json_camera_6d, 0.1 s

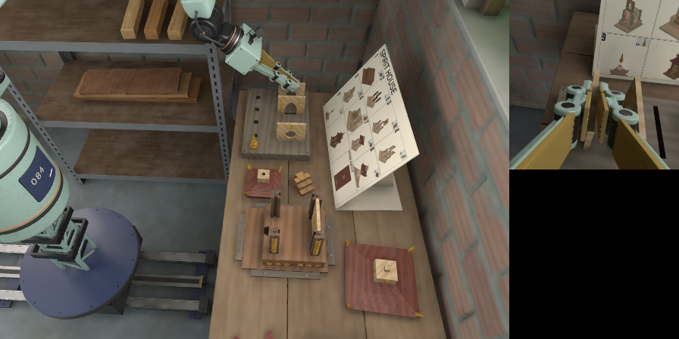R 124 -288 1233, 77 41 48, -6 81 -59, 7. Camera 941, -2 -59 -81
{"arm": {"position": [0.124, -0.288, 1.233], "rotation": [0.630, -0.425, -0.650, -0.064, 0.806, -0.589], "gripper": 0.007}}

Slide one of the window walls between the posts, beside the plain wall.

{"arm": {"position": [0.123, -0.299, 1.217], "rotation": [0.636, -0.420, -0.648, -0.064, 0.808, -0.586], "gripper": 0.000}}
